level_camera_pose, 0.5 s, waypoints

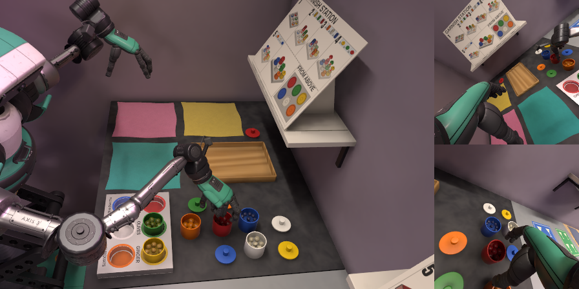R 81 820 687, -1 100 0, 92 1 -38, 82, tips 14 -2 124, 24 95 125, 7 95 125, -10 40 66, -21 39 59. L -221 556 983, 0 100 1, -99 0 -13, 96, tips 15 12 123, 21 -106 124, 4 -106 125, -13 -107 122, -28 -104 102. Base. Camera 1694, 6 64 77, 100 -10 0
R520705422499600500592501462082t500500500i500500500m500500500r500500500l500500500 L445639496500600501401500487096t500500500i500500500m500500500r500500500l500500500 B500500500

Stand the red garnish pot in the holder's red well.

R525709422500600500590500456082i500499500m500499500r500500499l499500500
